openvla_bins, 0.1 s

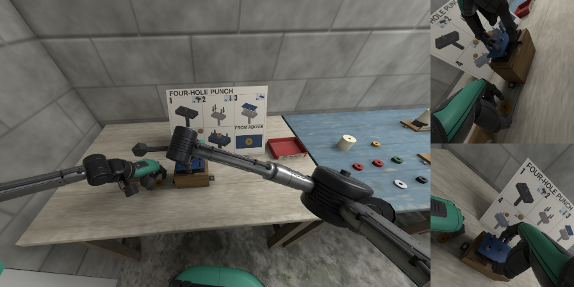R -90 68 509, 1 71 71, -8 -71 70, 45, tips 15 16 124, 24 76 125, 6 76 125, -10 43 56, -22 42 51. L -224 150 555, 1 71 70, -58 58 -57, 24, tips 15 -20 125, 15 -75 125, 6 -43 74, -10 -40 66, -22 -39 60. Base. Head 5 37. Camera 515, -1 -71 -70

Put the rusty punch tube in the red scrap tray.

128 125 125 128 128 128 80 128 128 128 128 128 128 128 128 128 128 128 128 128 128 128 128 122 123 128 130 130 43 128 127 128 128 129 128 128 128 128 128 128 128 128 128 128 128 128 128 128 128
